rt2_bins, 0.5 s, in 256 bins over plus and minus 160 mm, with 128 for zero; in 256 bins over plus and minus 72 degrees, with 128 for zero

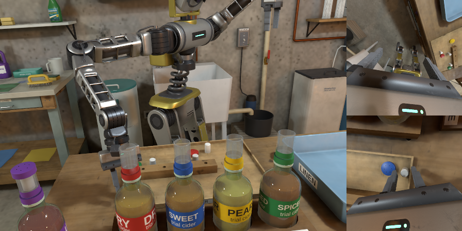R 224 -630 48, 25 -15 -96, -52 -85 0, 38. L 382 128 427, 0 0 -100, 0 -100 0, 110. Base. Camera 717 -1050 529, -55 74 -38, 82 57 -5

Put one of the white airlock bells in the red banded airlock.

0 128 128 127 128 128 128 219 128 128 128 128 128 128 0 128 128 128
